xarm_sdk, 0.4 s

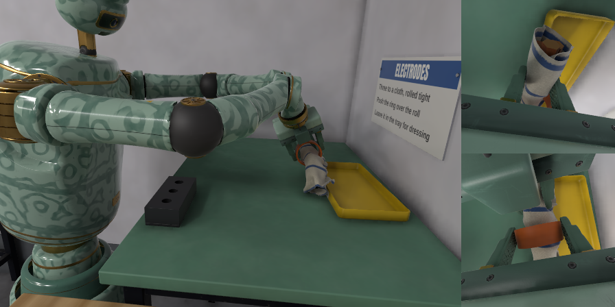R 690 -8 951, 44 44 -78, 89 -10 45, 66. L 701 36 937, 41 -28 -87, 89 -9 45, 35. Base. Camera 457 -791 1184, 3 95 -30, 100 -2 3
right.set_servo_cartesian([689.7, -8.5, 951.5, 150.4, -25.6, 97.7])
right.set_gripper_position(513)
left.set_servo_cartesian([700.7, 35.7, 936.7, 152.6, 12.1, 77.8])
left.set_gripper_position(267)
base.move(0.0, 0.0, 0.0)

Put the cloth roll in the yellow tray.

right.set_servo_cartesian([748.1, -33.8, 953.1, 140.1, -22.8, 102.4])
right.set_gripper_position(401)
left.set_servo_cartesian([759.7, 11.9, 940.2, 142.5, 11.1, 76.7])
left.set_gripper_position(193)
